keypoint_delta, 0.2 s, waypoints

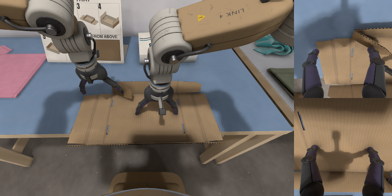R 37 420 258, 0 100 0, -100 0 -1, 126, tips 0 -75 146, 0 74 146. L -177 382 330, -1 99 15, 100 1 1, 126, tips 0 75 146, 0 -74 147. Base. Head 0 52. Camera 1235, 0 79 62, 100 0 0

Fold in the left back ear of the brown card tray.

R501508501493501497508500501t500511503i500485505 L501501503502500501502501498t500501500i500501500 B500500500 E503499
